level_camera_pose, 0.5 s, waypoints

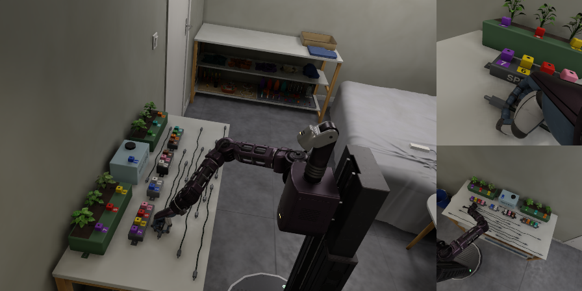R -115 1078 894, -7 89 -44, -99 -1 14, 3, tips 16 24 89, 16 43 91, 5 37 63, -8 33 55, -18 33 50. Base. Camera 1075, 7 57 82, 99 -12 0
R471770474493589456401499514003t500500500i500500500m500500500r500500500l500500500 B500500500

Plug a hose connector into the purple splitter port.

R472770473494589456401500514001t501519492i503486490m500500495r500500497l501501496
